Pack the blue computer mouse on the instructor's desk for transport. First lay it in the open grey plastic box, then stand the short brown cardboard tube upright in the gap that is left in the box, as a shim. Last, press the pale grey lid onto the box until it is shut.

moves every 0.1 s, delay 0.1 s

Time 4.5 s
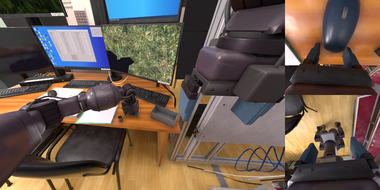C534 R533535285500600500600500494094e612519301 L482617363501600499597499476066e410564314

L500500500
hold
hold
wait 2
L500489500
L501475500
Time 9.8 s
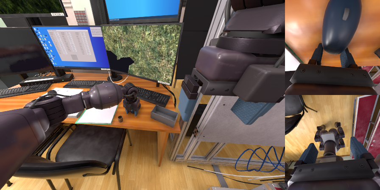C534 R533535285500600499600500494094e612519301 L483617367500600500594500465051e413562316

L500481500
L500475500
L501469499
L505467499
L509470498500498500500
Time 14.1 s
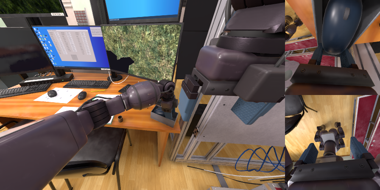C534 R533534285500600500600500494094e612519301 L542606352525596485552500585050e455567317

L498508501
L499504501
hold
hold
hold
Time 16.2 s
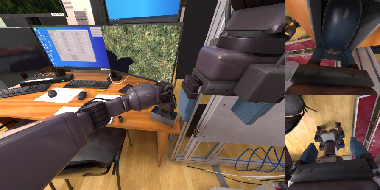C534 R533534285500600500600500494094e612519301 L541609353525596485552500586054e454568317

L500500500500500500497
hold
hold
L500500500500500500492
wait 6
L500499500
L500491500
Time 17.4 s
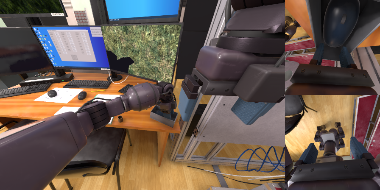C534 R533534285500600500600500494094e612519301 L541609353525596485552500586047e454568317

L498481500
L488473500501500501500
L476472500502500502500
L463482500502500503500
L453494500502500504500
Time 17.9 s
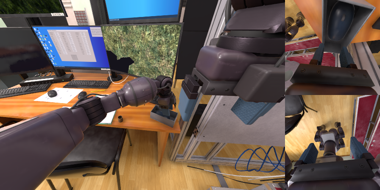C534 R533534285500600500600500494094e612519301 L534597353523596487552499585047e445563319

L448501500503500505500
L448501500503500505500
L448501500503501505500e458501494
L448501500502501505500
L448501500502500506500
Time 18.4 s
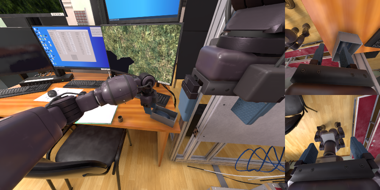C534 R533534285500600500600500494094e612519301 L509597353516598492552499585047e425563318

L449501500503500506500
L449503500503500505500
L449504500503500505500
L452509500502500505500
L458513500502500505500
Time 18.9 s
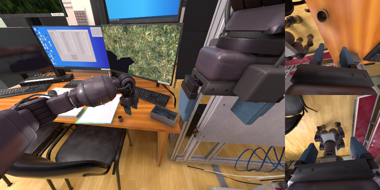C534 R533535285500600500600500494094e612519301 L482598353506600497552499585047e403561312

L468514500502500504500
L479511500
L490506501501500501500
hold
L500500500
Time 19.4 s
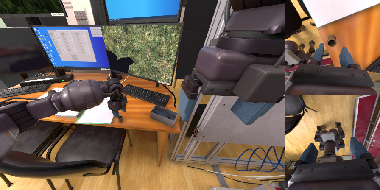C534 R533535285500600500600500494094e612519301 L467604353501600501553499585047e393560306

hold
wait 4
L497507501
L495514502499500501500
L494517501
L496515501
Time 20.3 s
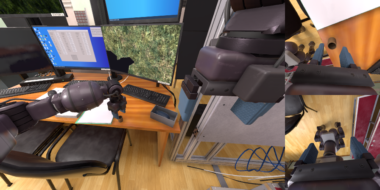C534 R533535285500600500600500494094e612519301 L465607353500600500553500585047e392561306

L497514501
L499512501
L500508500
hold
hold
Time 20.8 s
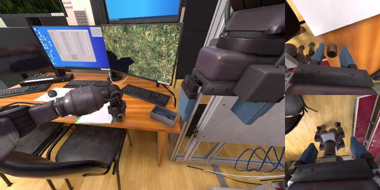C534 R533535285500600500600500494094e612519301 L464614353500600500552500585047e392564305

hold
L500500500500500500478
hold
hold
hold
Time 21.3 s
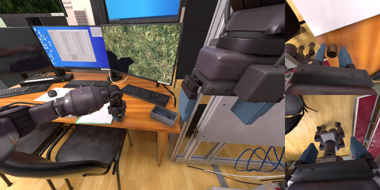C534 R533535285500600500600500494094e612519301 L464614353500600500553500585029e392564305

hold
hold
L500500500500500500496
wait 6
L500489500
L500477500
L502464500
L507459499
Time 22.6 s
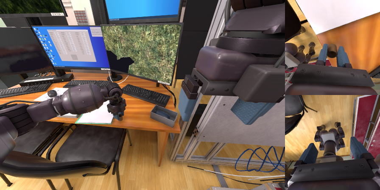C534 R533535285500600500600500494094e612519301 L464607353500600500552500585029e392560306

L522462499
L537473498
L547487498
L551496498
L553499498
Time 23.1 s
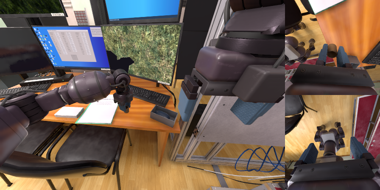C534 R532535285500600500600500494094e612519301 L478593353500600500553501585029e402556313

L553499498e545507513
L553500497
L552501497
L552500498501500499500
L552500497
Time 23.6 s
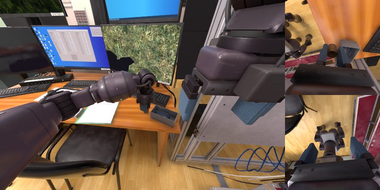C534 R533534284500600499600500494094e612518301 L507592351499600499553501585029e427558320

L553500497
L552502498
L550504498
L545505497
L535505498
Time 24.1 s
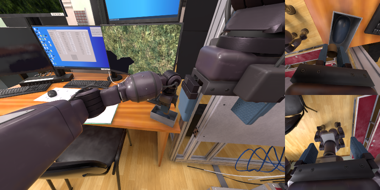C534 R532534284500600500600500494094e612519301 L537593350500600500552500585029e458556320

L524504499
L512503500
hold
hold
hold
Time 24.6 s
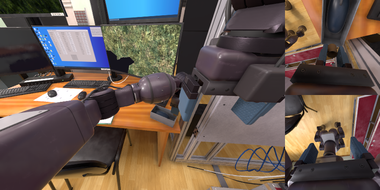C534 R533534284500600500600500494094e612519301 L546595350500600500553500585029e465555319

hold
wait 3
L494506504
L490512507500499500500
L492517505
L498518502
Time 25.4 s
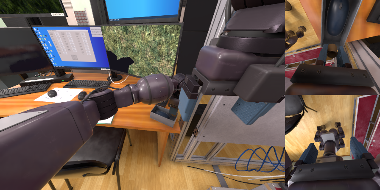C534 R533534285500600500600500494094e612519301 L544598351500600500552500585029e463556319

L501517499e503511495
L502515499e504510495
L502514499
L501515499
L500514500
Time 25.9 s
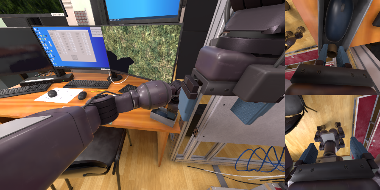C534 R533535285500600500600500494094e612519301 L544606351500600500552500586029e463561317

L500511500
L500509500
L500508500
hold
hold
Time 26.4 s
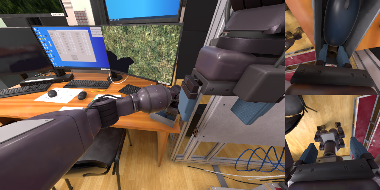C534 R533535285500600500600500494094e612519301 L544612351500600500552499585029e464563316

hold
L499502500499500500510
L499502500499500500508
hold
hold
L500500500
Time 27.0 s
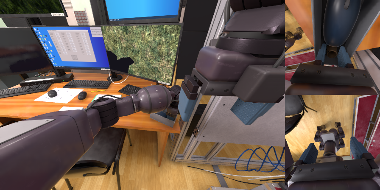C534 R533535285500600499600500494094e612519301 L544613351500600500552500585037e464564316

hold
L500493500
L500483501
L501471500
L505462497500501501500
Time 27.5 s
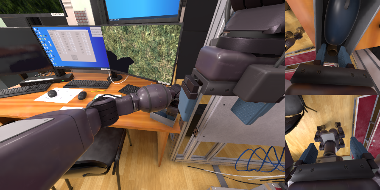C534 R533535285500600500600500494094e612519301 L544608351500600500552500586037e463561317

L509463494499501501540
L512473493499500500540
L509486494500500500540
L505494497500500500540
L501499499500500500540
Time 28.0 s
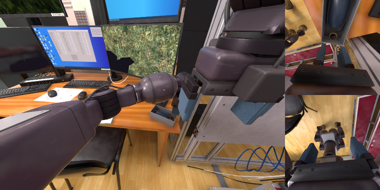C534 R533535285500600499600500494094e612519301 L548594349500600499553501585040e467554319

L500500500500500500540
L500500501500500500532
hold
L500500500
hold
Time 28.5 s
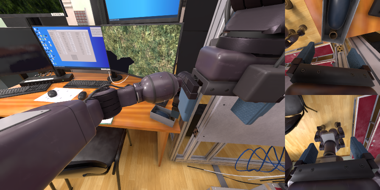C534 R533535285500600500600500494094e612519301 L548594349500600499552501585094e467554318

hold
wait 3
L493500501
L484500502500499500500
L471501504500497500500e472509505
L461501505500496500500
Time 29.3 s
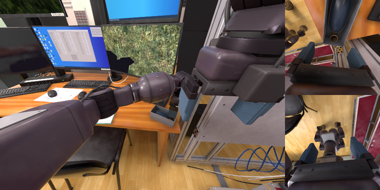C534 R533535285500600500600500494094e612519301 L541594349500600499551501586094e460556320

L451501506500496500500
L446501507500496500500
L444501507500496500500
L444501507500495500500
L443501507499495501500e451505494
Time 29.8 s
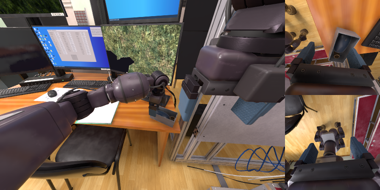C534 R533534285500600500600500494094e612519301 L513594353500600500544500590094e433559321

L443501507499495501500
L444501507500495500500
L445501507500495500500
L444501507500496500500
L444501507500496500500
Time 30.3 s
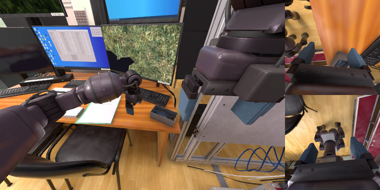C534 R533534285500600500600500494094e612519301 L486595356500600500536500593094e412559316

L444501507500495500500
L444501508500495501500
L444501507500495501500
L444501507499495500500
L444501507500495500500
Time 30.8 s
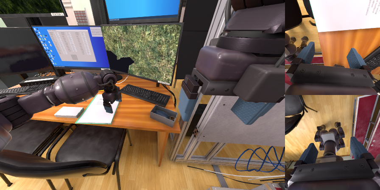C534 R533534285500600500600500494094e612519301 L455595360500600500528500596094e390556306

L444501507500496500500
L444501507500496500500
L444501507500495500500
L444501507500495500500
L444501507500495501500
